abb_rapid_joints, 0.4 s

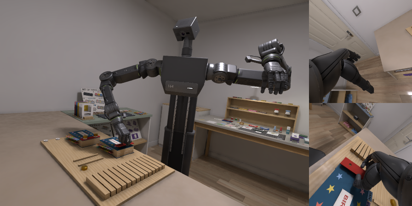R joints 30 70 -72 110 87 -31 -41, 355 -230 67, -6 3 -100, 41 91 0, 12, tips 14 23 91, 14 57 91, 5 38 54, -8 35 48, -18 34 44. L joints -45 82 68 133 80 -81 36, 396 360 419, 0 0 -100, -100 0 0, 81, tips 13 10 103, 18 -89 104, 3 -90 105, -11 -90 102, -24 -88 86. Torso joints 846. Base. Camera 1102 124 400, -96 -27 -12, -28 95 10
T_ROB_R: MoveAbsJ [30.5,69.7,-72.2,109.6,87.1,-30.6,-41.4], vmax, fine, tool0;
T_ROB_R: g_MoveTo 11.9;
T_ROB_R: Set_thumb [14.3,22.8,90.5];
T_ROB_R: Set_index [14.2,57.0,91.3];
T_ROB_R: Set_middle [5.1,37.6,54.5];
T_ROB_R: Set_ring [-8.5,35.2,47.9];
T_ROB_R: Set_little [-18.1,34.3,43.7];
T_ROB_L: MoveAbsJ [-44.9,82.2,68.4,132.7,79.9,-80.8,36.0], vmax, fine, tool0;
T_ROB_L: g_MoveTo 80.6;
T_ROB_L: Set_thumb [12.6,10.4,103.3];
T_ROB_L: Set_index [17.7,-89.1,104.2];
T_ROB_L: Set_middle [3.4,-89.6,105.2];
T_ROB_L: Set_ring [-10.5,-90.1,102.1];
T_ROB_L: Set_little [-23.6,-87.9,85.7];
Set_torso [845.7];
Set_base [0.0,0.0,0.0];

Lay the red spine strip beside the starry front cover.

T_ROB_R: MoveAbsJ [29.8,68.4,-72.5,107.6,87.4,-29.9,-42.9], vmax, fine, tool0;
T_ROB_R: g_MoveTo 0.0;
T_ROB_R: Set_thumb [14.9,26.1,88.9];
T_ROB_R: Set_index [15.2,53.7,89.7];
T_ROB_R: Set_middle [5.1,37.7,54.5];
T_ROB_R: Set_ring [-8.5,35.0,48.0];
T_ROB_R: Set_little [-17.9,33.8,44.3];
T_ROB_L: MoveAbsJ [-44.9,82.3,68.4,132.7,79.9,-80.8,36.0], vmax, fine, tool0;
Set_base [0.0,0.1,0.0];
